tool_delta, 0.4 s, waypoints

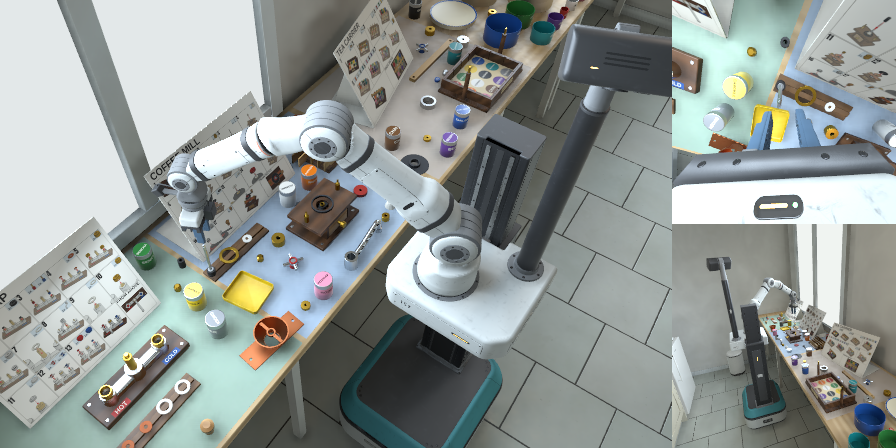R -339 1224 941, 1 100 0, 14 0 99, 30. Base. Camera 1410, 0 78 62, 100 0 0

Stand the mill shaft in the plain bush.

R508493513500500500500 B500500500
